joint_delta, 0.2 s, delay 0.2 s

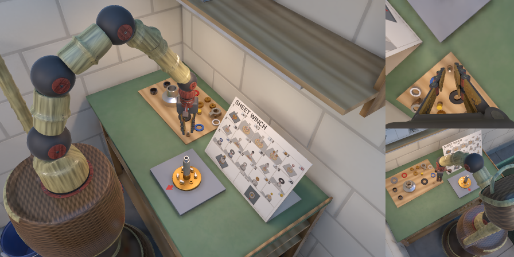R joints -11 21 37 89 0 32 -48, 577 112 65, 0 0 -100, -86 52 0, 24. Torso joints 229. Base. Camera 128 -777 1104, 33 61 -72, 88 -47 0

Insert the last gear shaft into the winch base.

R501515508494500482499500 B500500500
